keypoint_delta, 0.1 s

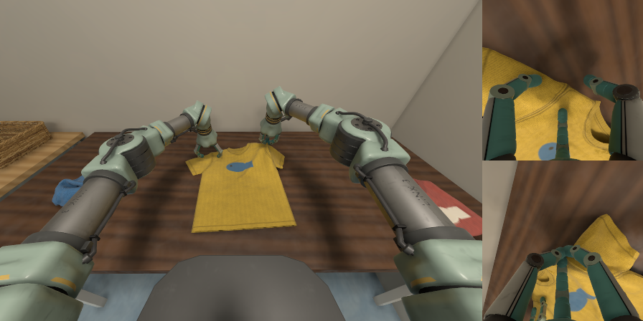R 123 418 633, 0 92 38, -1 38 -92, 0, tips 0 -2 146, 6 5 148, -8 3 148. L -148 474 625, 0 95 31, 0 -31 95, 74, tips 0 45 147, 39 -23 147, -39 -23 147. Base. Head 0 40. Camera 1297, 0 65 76, 100 0 0

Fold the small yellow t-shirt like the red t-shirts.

R500500500500480551499522450t500531474i461477458m540478458 L501502500499502491499497508t500495500i496502500m504503500 B500500500
